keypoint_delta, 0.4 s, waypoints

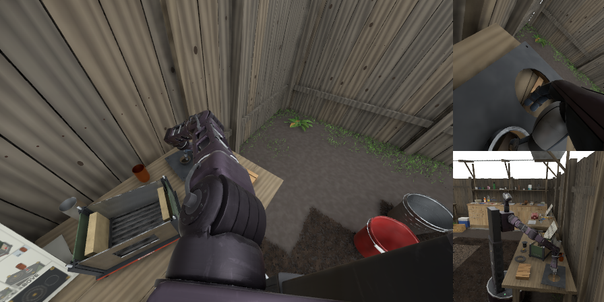R -190 624 562, -10 99 -10, 74 14 66, 53, tips 13 7 104, 20 72 105, 5 72 105, -8 34 55, -18 33 50. Base. Head -85 46. Camera 1373, 0 72 69, 100 0 0

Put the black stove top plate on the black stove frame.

R502509499494499499501500505t500500500i500500500m500500500r500500499l499500500 B500500500
